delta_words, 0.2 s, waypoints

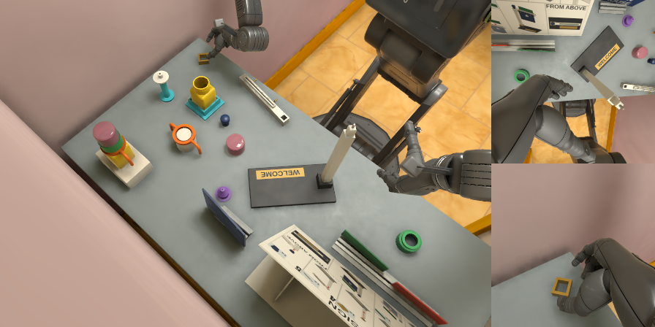R -122 942 867, -64 77 -2, -4 0 100, 37, tips 15 11 124, 15 83 126, 6 44 74, -10 40 66, -22 39 59. L 297 661 337, -6 45 89, 19 -87 45, 96, tips 15 12 123, 21 -106 124, 4 -106 125, -13 -107 122, -28 -104 102. Base. Camera 1826, 0 90 43, 100 0 0

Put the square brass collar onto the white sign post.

R left 11 down 28 ccw 1 close 8t500504500i500498500m500500500r500500499l501501499 L right 0 tipaway 0 B500500500
